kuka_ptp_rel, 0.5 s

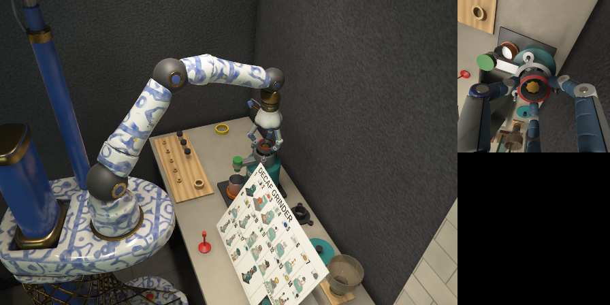R joints -46 41 -29 74 19 70 10, 548 258 1038, 1 -2 -100, 99 11 0, 52, tips 0 -34 146, 30 18 147, -28 17 147. Torso joints 577. Base. Camera 330 -799 1957, 6 74 -67, 100 -6 2

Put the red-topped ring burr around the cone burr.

PTP_REL {A1 -0.04, A2 0.19, A3 0.17, A4 0.86, A5 0.08, A6 -1.02, A7 -0.11}
GRIP(36.9)
SET_middle({middle_x -0.8, middle_y -1.1, middle_z -0.2})
